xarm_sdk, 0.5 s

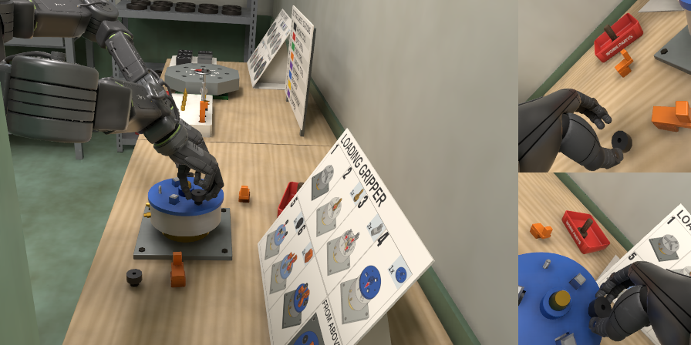R 520 -40 980, 0 0 -100, 99 10 0, 22, tips 11 21 104, 20 55 105, 5 56 104, -9 36 47, -18 35 43. L 487 242 912, 0 0 -100, -100 0 0, 34, tips 12 -16 104, 19 -62 105, 5 -63 105, -8 -34 55, -18 -33 50. Base. Camera 538 -915 1447, 10 90 -43, 99 -7 7
right.set_servo_cartesian([519.6, -40.1, 980.2, -179.8, 0.0, 95.8])
right.set_gripper_position(235)
right.move_thumb(11.1, 20.8, 104.2)
right.move_index(20.0, 55.4, 105.2)
right.move_middle(5.1, 55.9, 104.4)
right.move_ring(-8.9, 35.6, 47.2)
right.move_little(-18.4, 34.7, 42.7)
left.set_servo_cartesian([486.8, 242.0, 911.8, -180.0, -0.2, -90.1])
left.set_gripper_position(358)
left.move_thumb(12.4, -16.0, 104.4)
left.move_index(19.4, -62.2, 105.3)
left.move_middle(5.2, -62.9, 105.1)
left.move_ring(-8.4, -33.5, 55.2)
left.move_little(-17.9, -33.0, 49.9)
base.move(0.0, 0.0, 0.0)

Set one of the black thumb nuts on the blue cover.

right.set_servo_cartesian([519.7, -40.7, 981.8, -175.0, 0.1, 151.8])
right.set_gripper_position(294)
right.move_thumb(11.3, 19.7, 104.2)
right.move_index(20.0, 59.1, 105.3)
right.move_middle(5.1, 59.5, 104.4)
right.move_ring(-8.6, 35.3, 47.4)
right.move_little(-17.8, 34.0, 43.4)
left.set_servo_cartesian([487.0, 241.4, 911.8, -180.0, -0.2, -90.1])
left.set_gripper_position(359)
left.move_thumb(12.6, -15.7, 104.4)
left.move_index(19.4, -61.9, 105.3)
left.move_middle(5.2, -63.0, 105.0)
left.move_ring(-8.4, -33.6, 54.7)
left.move_little(-17.3, -33.3, 49.2)
base.move(0.1, 0.1, 0.0)
